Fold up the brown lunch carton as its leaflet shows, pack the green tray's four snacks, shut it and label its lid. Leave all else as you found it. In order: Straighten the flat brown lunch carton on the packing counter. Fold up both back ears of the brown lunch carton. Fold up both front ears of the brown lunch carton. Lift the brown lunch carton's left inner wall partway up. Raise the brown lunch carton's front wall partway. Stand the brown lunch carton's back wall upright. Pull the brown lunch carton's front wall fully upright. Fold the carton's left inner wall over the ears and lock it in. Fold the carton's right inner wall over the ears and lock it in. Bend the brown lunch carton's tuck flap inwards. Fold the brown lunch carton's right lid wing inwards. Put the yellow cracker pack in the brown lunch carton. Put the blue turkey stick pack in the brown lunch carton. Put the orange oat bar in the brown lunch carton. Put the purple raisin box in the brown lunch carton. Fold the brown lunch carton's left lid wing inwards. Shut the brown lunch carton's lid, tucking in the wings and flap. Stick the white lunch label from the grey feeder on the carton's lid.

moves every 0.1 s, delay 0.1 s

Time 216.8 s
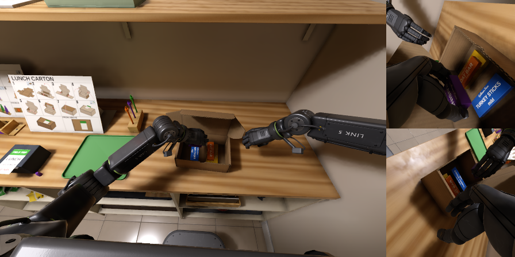C550 R565626331515595526401515502032t512517604i518562606m504562606r490562602l477564592e622548269 L505630338504590544400500509054t513496605i517430606m504429605r489434602l477434592e423610281 E503550

hold
L498500499
Lt501488500i500508499r500501500
L497500499
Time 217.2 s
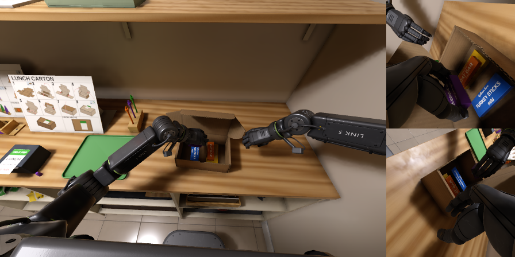C550 R565626331515595526401515502032t512517604i518562606m504562606r490562602l477564592e622548269 L504630338504590544400500509054t513496605i517430606m504429605r489434602l477434592e422610281 E503550

hold
hold
hold
L501514502
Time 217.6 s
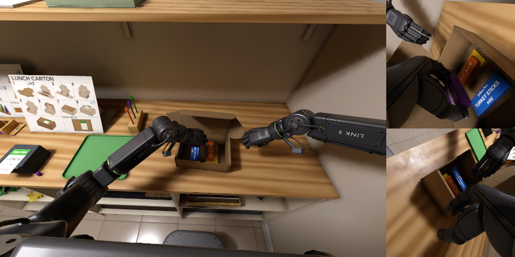C550 R565626331515595526401515502032t512517604i518562606m504562606r490562602l477564592e622548269 L504631338504590544400500509053t513496605i518430605m504430605r489434602l477434592e422610281 E503550

L503528504500499500500
L504539505
L504540505
L502533503
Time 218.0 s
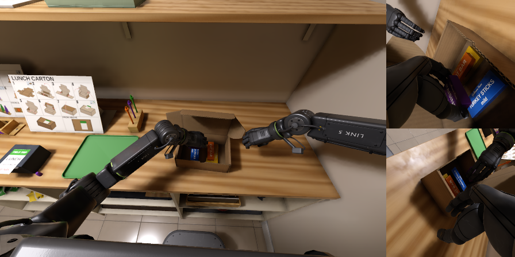C550 R565626331515595526401515502032t512517604i518562606m504562606r490562602l477564592e622548269 L505640340504590543400500508053t513496605i518430605m504430605r489434602l477434592e425613278 E503550

L501525501
L500518500
L500513499
L499508499e500500501
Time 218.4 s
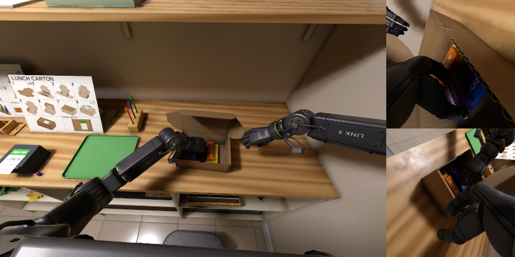C550 R565626331515595526401515502032t512517604i518562606m504562606r490562602l477564592e622548269 L506650341504590544400500508053t513496605i518430605m504430605r489434602l477434592e426614277 E503550

Le499499502
hold
hold
Lt500491500i500506500
